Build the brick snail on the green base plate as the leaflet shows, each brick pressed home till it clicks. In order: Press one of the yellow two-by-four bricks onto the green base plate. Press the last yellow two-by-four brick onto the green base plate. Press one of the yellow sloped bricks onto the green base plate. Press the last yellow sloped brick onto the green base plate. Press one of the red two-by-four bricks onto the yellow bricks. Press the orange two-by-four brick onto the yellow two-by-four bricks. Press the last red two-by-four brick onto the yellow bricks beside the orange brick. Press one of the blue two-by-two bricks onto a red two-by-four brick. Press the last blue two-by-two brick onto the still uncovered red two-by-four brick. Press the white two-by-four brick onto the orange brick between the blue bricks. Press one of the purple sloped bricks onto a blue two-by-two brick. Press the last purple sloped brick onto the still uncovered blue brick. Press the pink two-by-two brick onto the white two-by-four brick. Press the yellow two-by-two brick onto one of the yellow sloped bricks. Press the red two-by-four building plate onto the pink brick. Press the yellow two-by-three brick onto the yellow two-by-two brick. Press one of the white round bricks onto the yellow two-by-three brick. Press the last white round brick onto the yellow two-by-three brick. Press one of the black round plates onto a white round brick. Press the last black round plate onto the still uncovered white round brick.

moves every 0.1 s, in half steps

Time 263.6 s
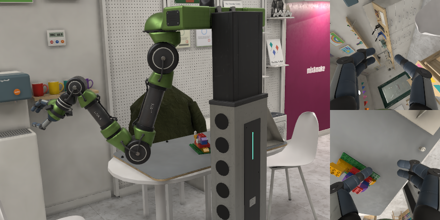C511 R591636778499600500584501446047t500467632i512531633m488531633e577613694 L368574618414529542502584446043t500531645i512471646m488471646e471609606

R617518438499548498500t500510497i500491498m500490498
R614528441499548498500t500506499i500494499m500494499
R609544444499546498500t500505500i500495500m500495500
R598560450499546498500t500501499i500499499m500499499
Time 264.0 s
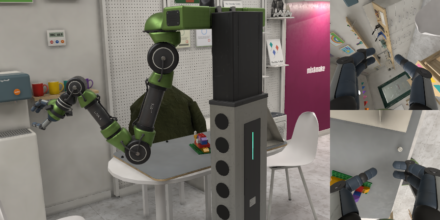C511 R610640768499600501566501425030t500476629i512523631m488523631e575613689 L368574618414529542502584446043t500531645i512471646m488471646e470609606

R574572460499542498500t500504498i500497499m500497499
R549572473499536498500t500501500i500499500m500499500
R527554486t500503500i500498500m500498500
R512532493501512497500t500501501
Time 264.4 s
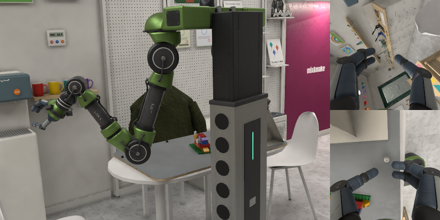C511 R620651763499600500549500413026t500478629i512521630m488521630e572613685 L368574618414529542502584446043t500531645i512471646m488471646e470609606

R506512499t500501500
Rt500499500i500500501m500500501
Rt500500501
hold
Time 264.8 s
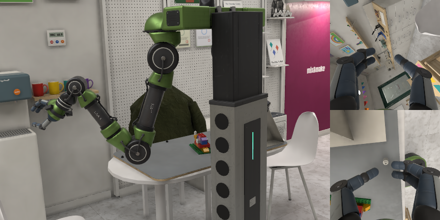C511 R620652763500600500547500412025t500479629i512521631m488521631e571613685 L368574618414529542502584446043t500531645i512471646m488471646e470609606

R499508498i500499500m500499500
R499522498
R498536497498500501500
R498544497
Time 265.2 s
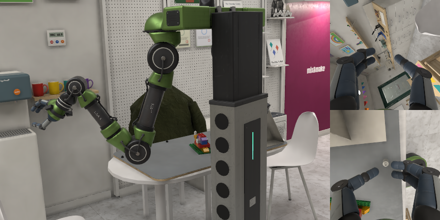C511 R620656762500600500547500412024t500479630i512520631m488520631e571613684 L368574618414529542502584446043t500531645i512471646m488471646e471609606

R499544498
R499538498
R502526499
R502514499
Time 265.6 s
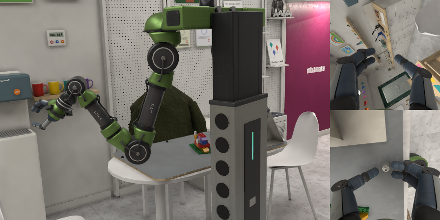C511 R619662762500600500547500412024t500479630i512520631m488520631e570613684 L368574618414529542502584446043t500531645i512471646m488471646e470609606

hold
hold
hold
Rt500505500i500495500m500495500
Rt500506500
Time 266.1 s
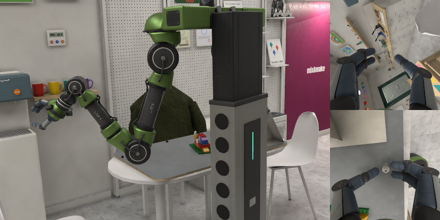C511 R620662762500600500547500412020t500481630i512518631m488518631e570613684 L368574618414529542502584446043t500531645i512471646m488471646e471609606

Ri500495500m500495500
Rt500506500i500495500m500494500
Rt500506500i500495500m500495500
Rt500506500i500495500m500494500
